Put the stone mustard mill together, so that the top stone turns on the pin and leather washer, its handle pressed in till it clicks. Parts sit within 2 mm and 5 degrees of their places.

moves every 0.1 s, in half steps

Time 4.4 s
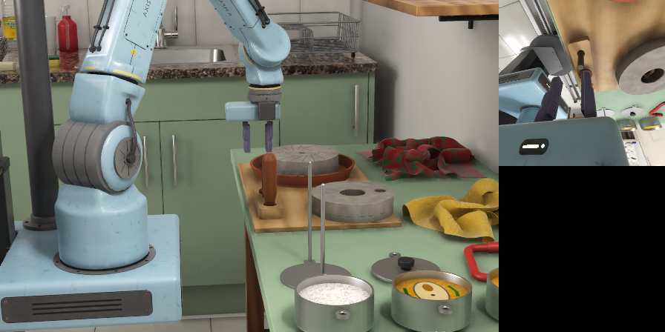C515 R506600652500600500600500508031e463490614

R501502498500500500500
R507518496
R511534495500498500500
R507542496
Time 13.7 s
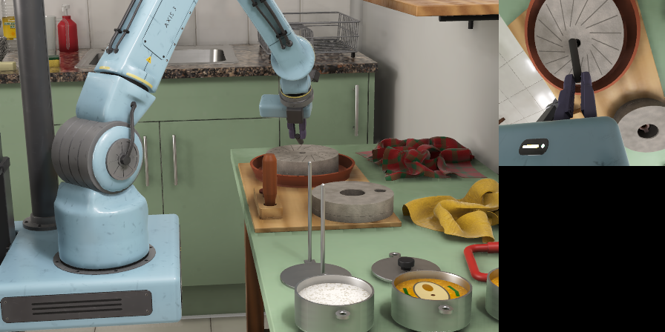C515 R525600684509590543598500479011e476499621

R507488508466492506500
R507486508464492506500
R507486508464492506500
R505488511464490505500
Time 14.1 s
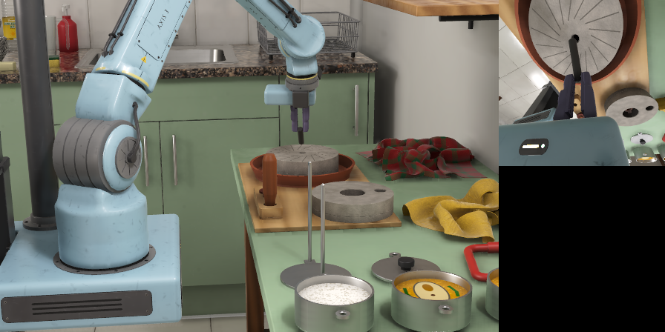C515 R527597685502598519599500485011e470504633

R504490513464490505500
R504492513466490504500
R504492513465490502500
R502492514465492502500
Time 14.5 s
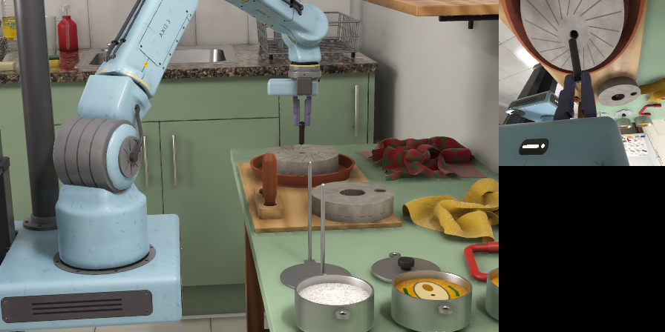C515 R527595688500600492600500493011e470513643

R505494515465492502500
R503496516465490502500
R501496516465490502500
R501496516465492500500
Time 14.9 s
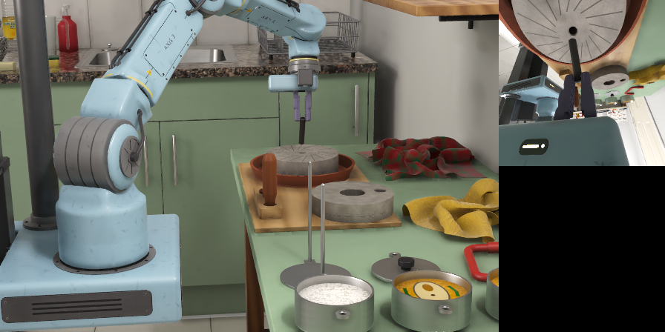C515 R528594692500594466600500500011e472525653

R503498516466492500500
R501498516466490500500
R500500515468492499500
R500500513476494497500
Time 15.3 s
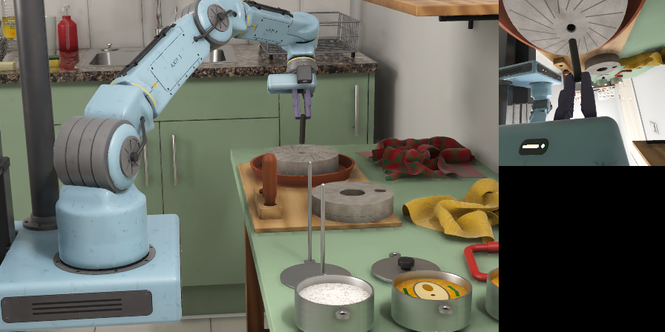C515 R528593695504583444600500507011e476542661

R498500509485498498500
hold
R500502500498500501500
hold
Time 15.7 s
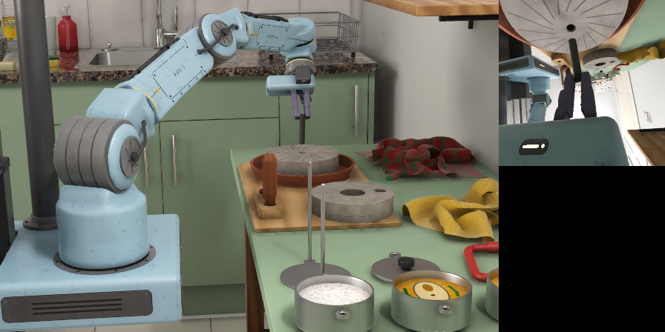C515 R528593696505578438600500508011e477548663

hold
R499514498501500498500
R499526498501500496500
R498526499
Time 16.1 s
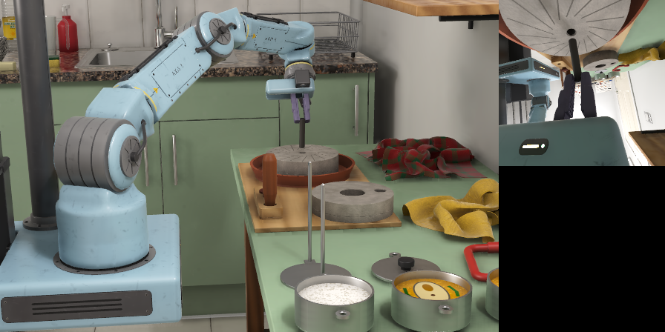C515 R528596696507579439600498508011e475547663

R500524500499500498500
R500522500
R500526500
R500530500
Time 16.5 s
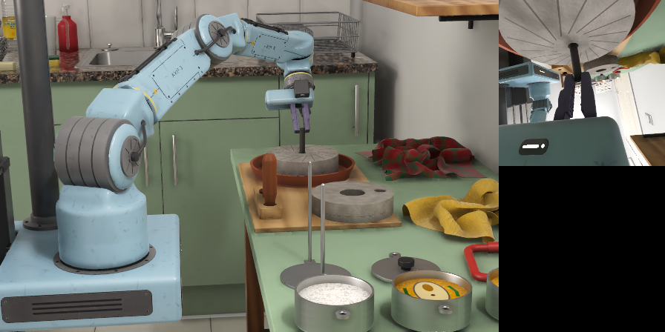C515 R528602696507579439600497508011e475548664

R500530500
R500520500
hold
hold
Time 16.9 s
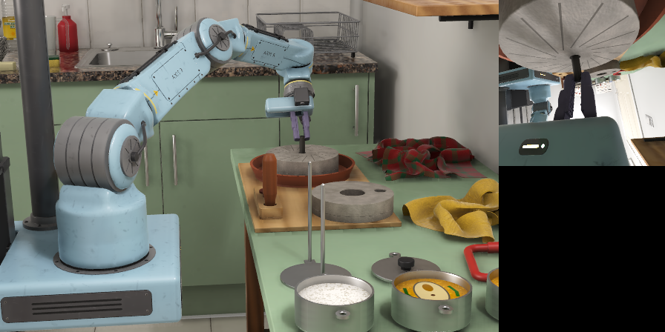C515 R528605696507578438600497508011e475550664

R500504500500500500510
hold
hold
hold
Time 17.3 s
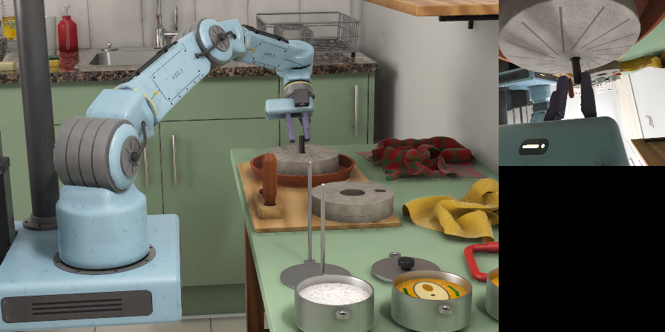C515 R528606696507578438600497508021e475550664

hold
hold
R502474499
R505450496501500502525
R498454480507500502500
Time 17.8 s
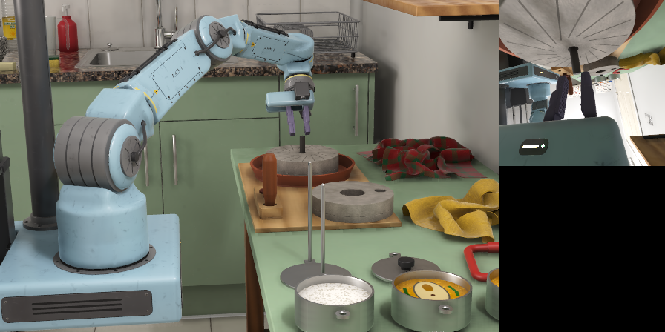C515 R528601696507579439600498508024e475548663

R491472463513500500500
R482478455515500502500
R482488447518498503500
R479500437520498503500
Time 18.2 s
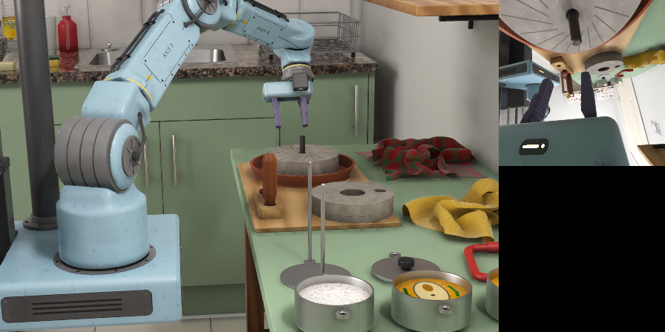C515 R526596686506585448600498509046e469528656

R476506434521500502500
R475508424524500503500
R470510415526500505500
R469514409526500505500
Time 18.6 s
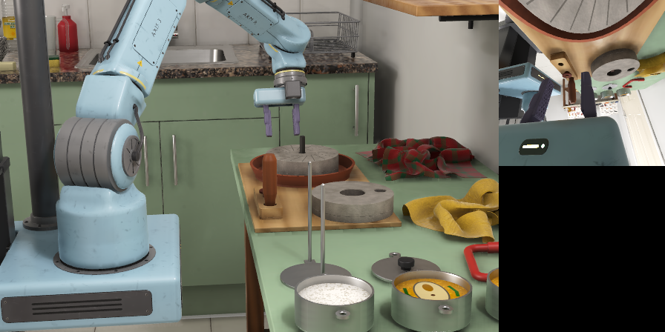C515 R520598670504593464600499509046e463509643

R468520405526500505500
R468528405522500504500
R468536405516500504500
R475534422509500502500
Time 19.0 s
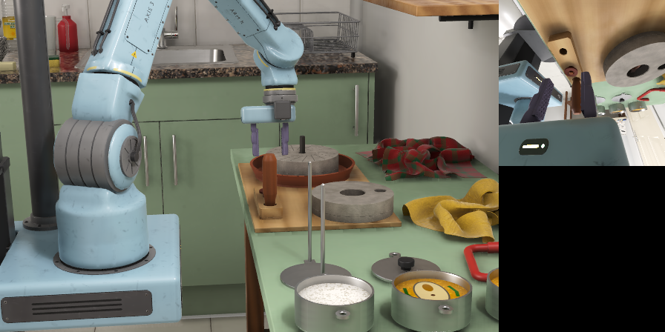C515 R513604649502598480600500508046e462497627

R480528441506500500500
R487518464
hold
hold
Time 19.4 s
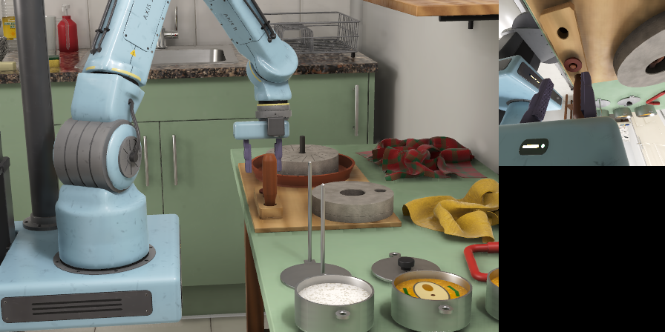C515 R510608641502599483600499508046e462495623

hold
R501504498
R503516495
R505528490
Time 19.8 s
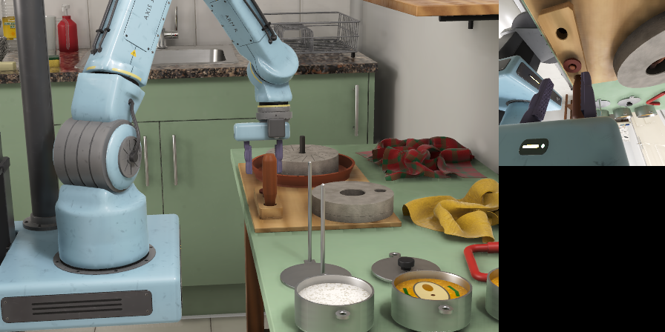C515 R510609640502598483600500508046e463496624

R503532489
R502530491
R498526494
R497520497
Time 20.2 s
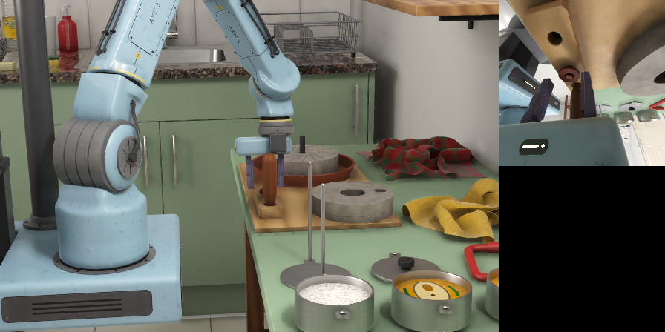C515 R511616638502598483600500508046e467499627

R498512499
hold
hold
R498500501500500500460
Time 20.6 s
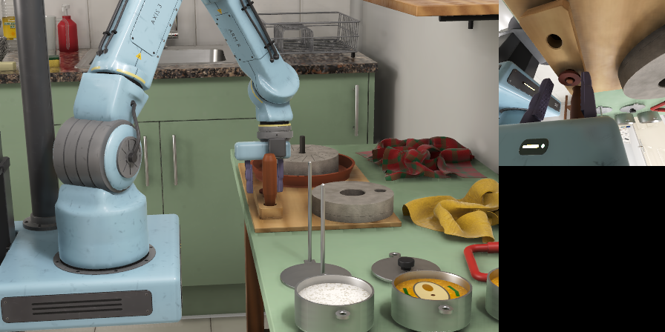C515 R511617638502598483600500508046e467499628

R500500500500500500460
R500500500500500500460
R500500500500500500461
hold
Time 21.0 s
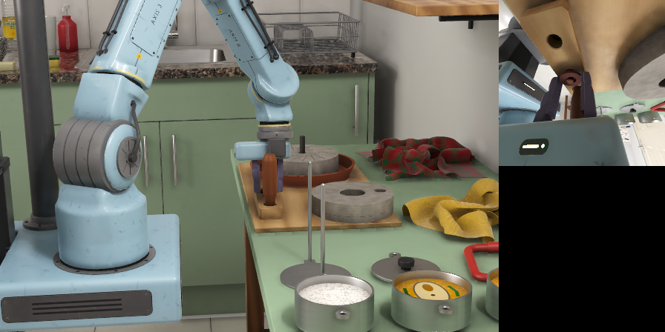C515 R510617638502598483600500508031e467499628

hold
hold
hold
R502476506
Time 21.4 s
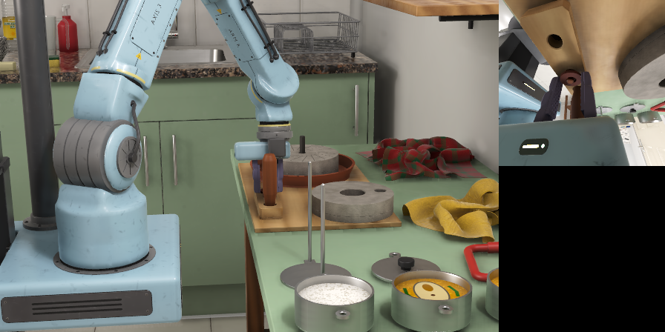C515 R510617638502598483600500508031e467499628

R503452516
R511446545
R524452574
R528458588
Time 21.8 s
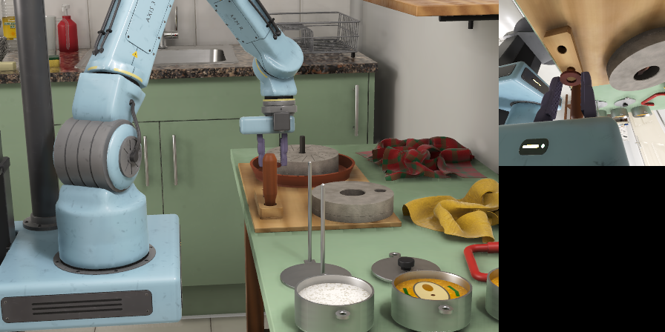C515 R514605650502598483600500508031e463497627

R530460593
R532468595
R535476596
R537486597
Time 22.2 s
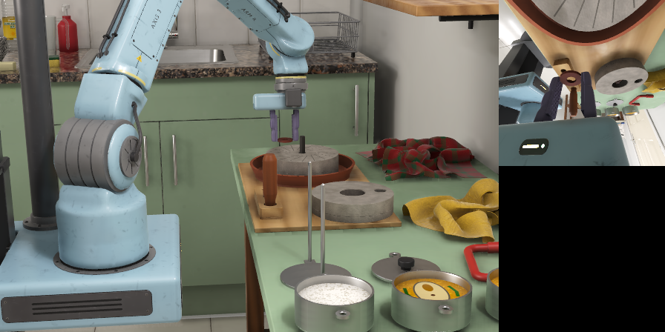C515 R521599671501598482600500508031e465504635

R537494597
R537498597
R536500592
R531500574
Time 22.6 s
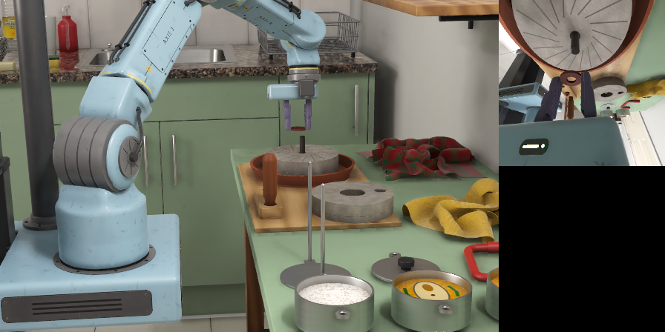C515 R529598692501598482600500508031e472517646

R522502552
R510500526
hold
hold
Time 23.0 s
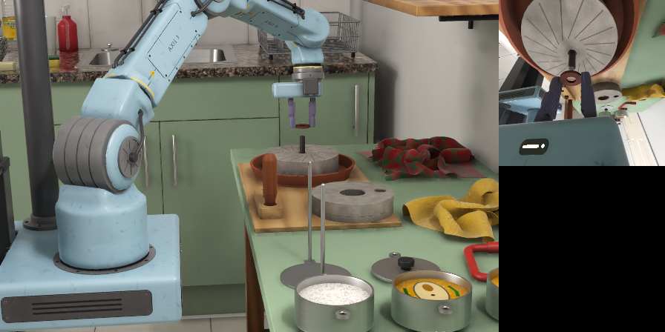C515 R531598697502598483600500508031e475523650

hold
R502514499
R502528499
R502530499
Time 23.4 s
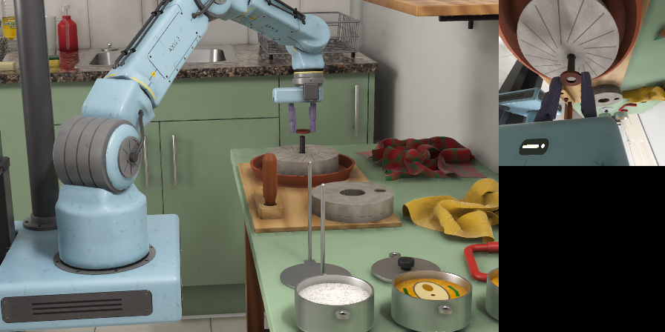C515 R531602696502598483600500508031e475524651

R500524500
R500526500
R500530500
R500534500
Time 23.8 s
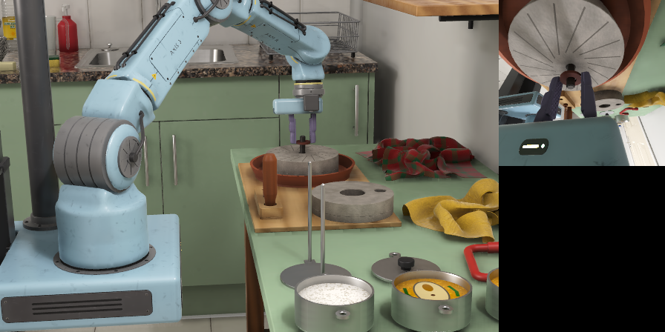C515 R531608696502598483600500508031e476527652

R500536500
R500524500
hold
hold
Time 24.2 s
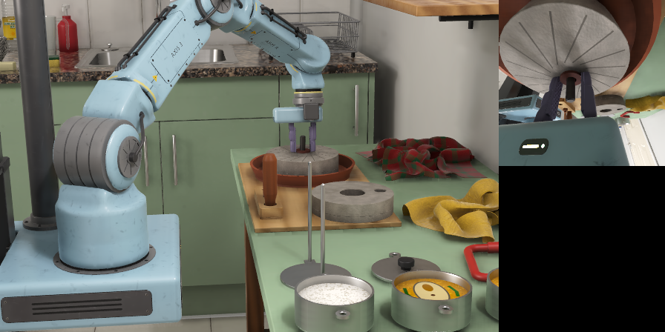C515 R531612696502598483600500508031e476529653

R500500500
R500500500500500500510
R500500500500500500509
hold
hold
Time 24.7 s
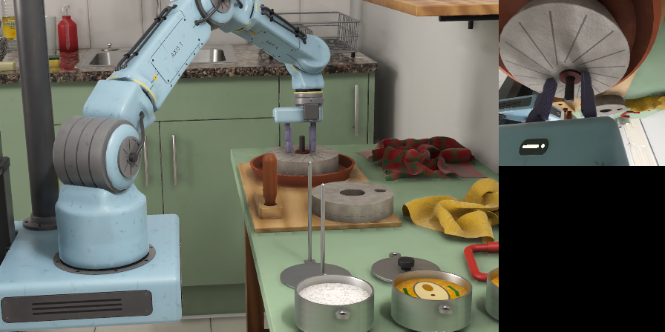C515 R531612696502598483600500508040e476529653

hold
hold
R502478499
R504454499500498500476
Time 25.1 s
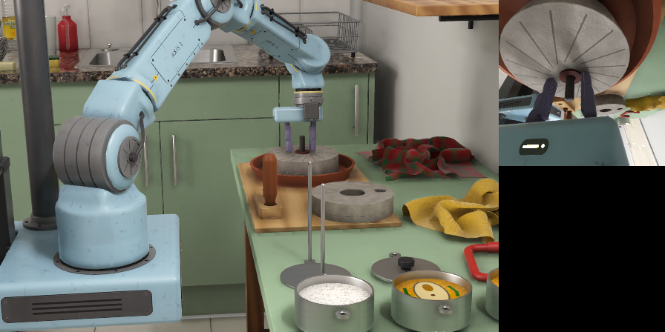C515 R531611696502598483600500508040e476528653

R507434488502494499500
R510436470502490501500
R517458445504480501500
R521488425505470503500
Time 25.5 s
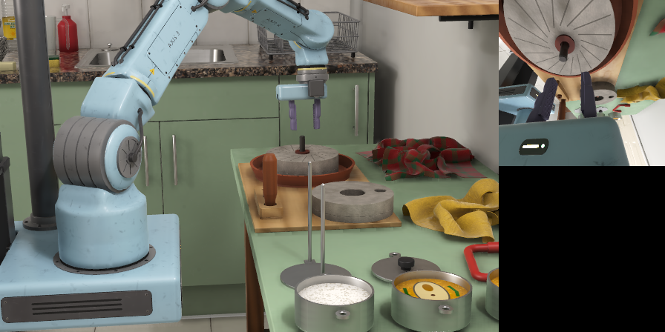C515 R533598690503599485598500517036e475518646

R522500414505466503500
R522502412507466502500
R521504417507466502500
R522508414505466503500
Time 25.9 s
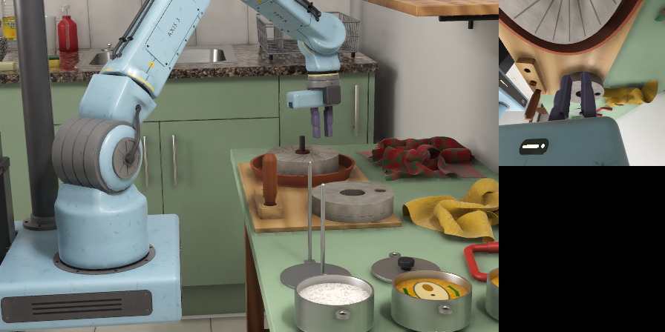C515 R538599671505599491590500543016e478508633

R523512416505468503500
R522516418506468505500
R523520416506468505500
R522524414506468505500
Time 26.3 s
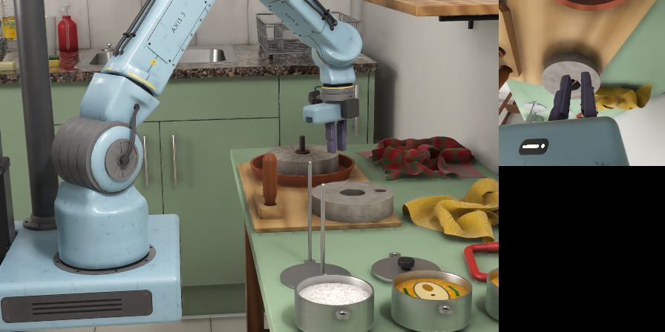C515 R544602652503600496577500564016e484503621

R520528419504468505500
R518532421504468505500
R515526437503474503500e532502455
R510516457502484501500e523502466
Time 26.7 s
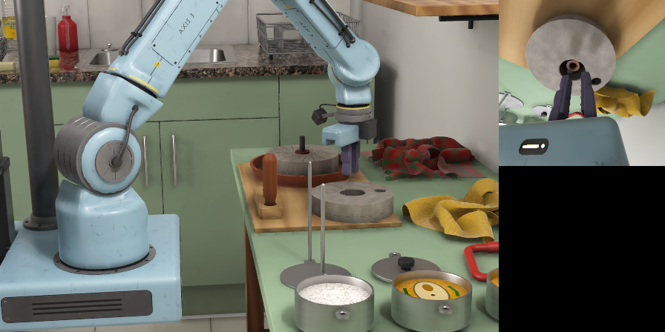C515 R548608636501600500561500580016e492503610

R506508477501492502500
hold
hold
R498522501
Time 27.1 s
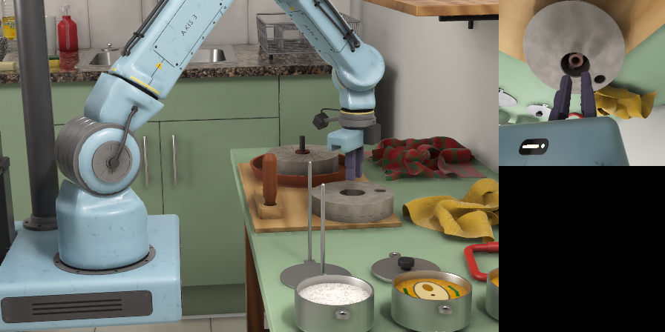C515 R548609633500600500558500582016e493503608

R498542499
R500548500
R502538501500500500524
R501524504
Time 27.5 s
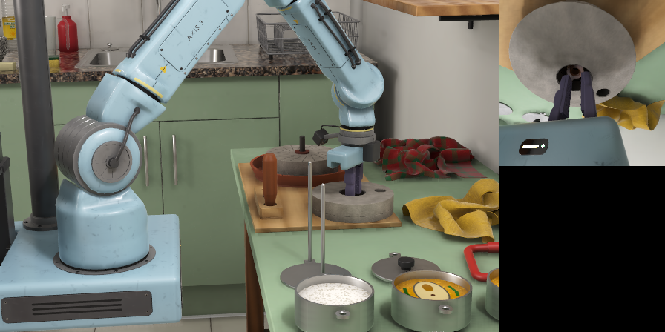C515 R548619633500600500558500582016e498507610

R501508504
hold
hold
hold
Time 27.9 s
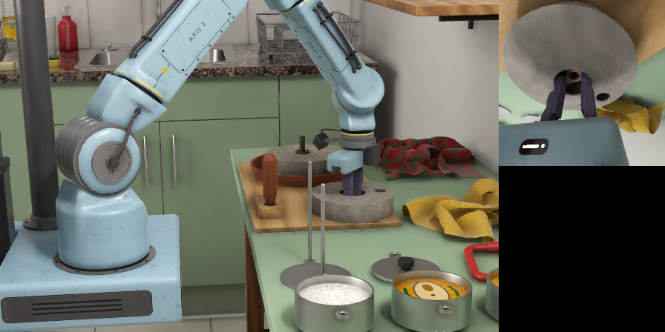C515 R548620633500600500558500582025e498508611

hold
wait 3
R500478500
R501452502
R498420509499506498500
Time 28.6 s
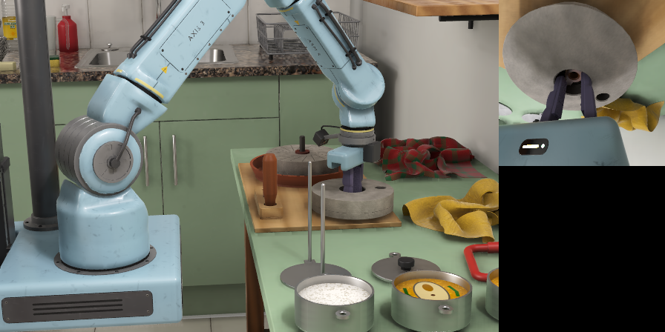C515 R548616634499600500558500582025e496506610

R494410516499516498500
R490430530500526500500
R489454539500532500500
R487466541500534500500
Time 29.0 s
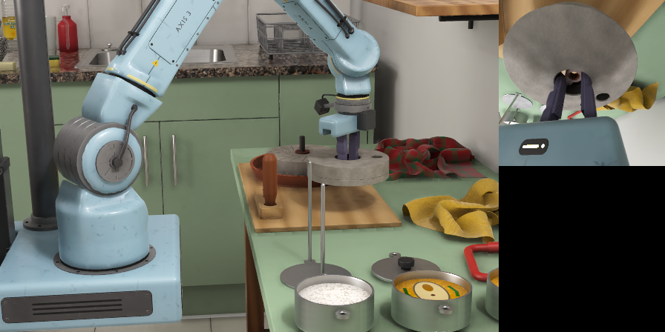C515 R547603640500600500571500570025e488501611

R485466542500536500500
R487464541500536500500
R486466544500536500500
R485468542501536502500
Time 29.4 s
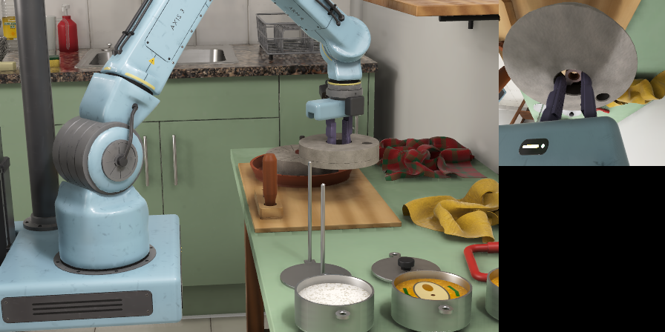C515 R544598649501600500588499548025e483500617

R485470542501536502500
R486476544500534500500
R485480546498534501500
R483486547499534502500
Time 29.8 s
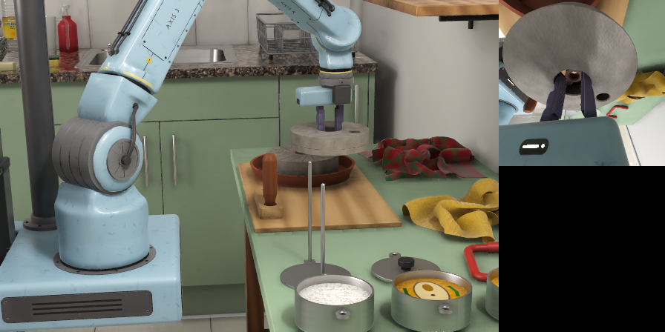C515 R541594659500600500598500522025e479501622

R483490549500536500500
R483492549500536500500
R483492549501534502500
R483492549501534502500
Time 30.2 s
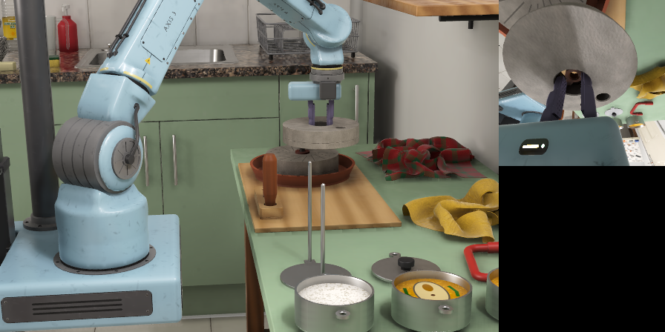C515 R537594670500600500600500494025e476505630

R483490549500534500500
R483490549500534500500
R485492548500534500500
R483492549502536501500
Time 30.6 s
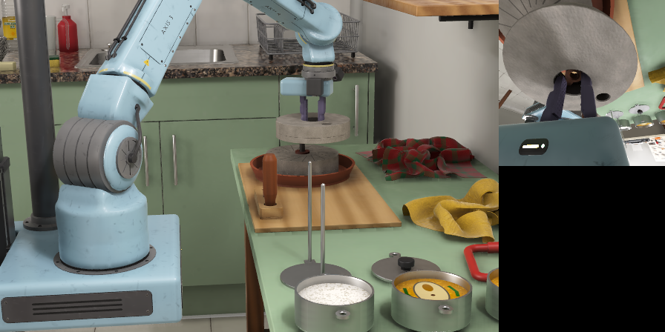C515 R534594681500600499594499467025e473509637

R483492549502536501500
R483490547500534500500
R486490544500530500500
R489492534501524502500
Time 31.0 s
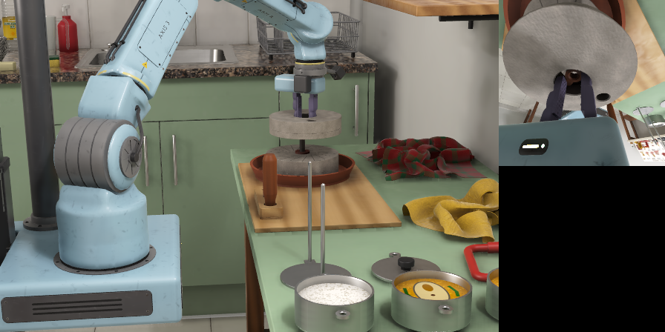C515 R530594691501600499582499443025e470514644

R492492523501516502500
R495490510502508499500
R497488503
hold
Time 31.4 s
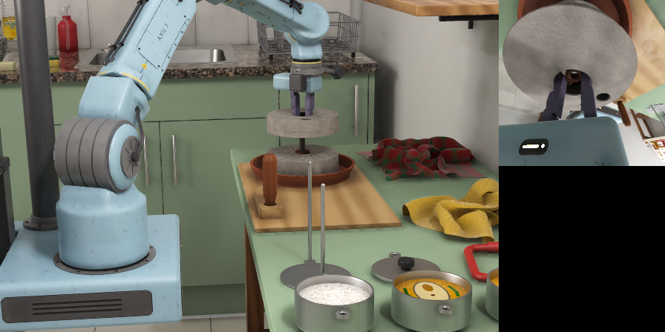C515 R529594695501600500577499437025e469515646

hold
hold
R499490498501500502500
hold
hold
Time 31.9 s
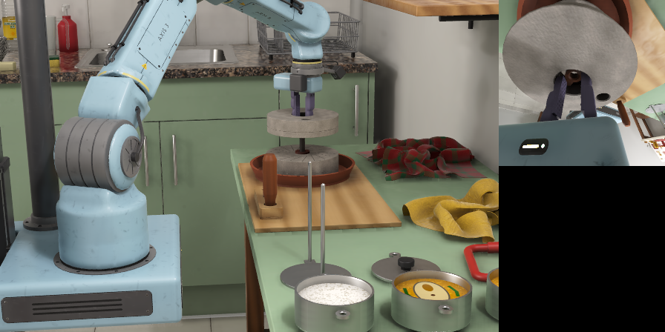C515 R529595694500600500577500437025e469515646

R498502499
R497516497
R499520496
R499516498
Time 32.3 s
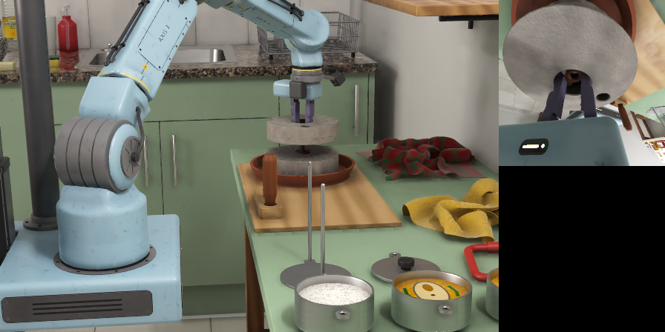C515 R529599694500600500578499437025e469517647

R498522501
R498528501
R498526499
R499516498
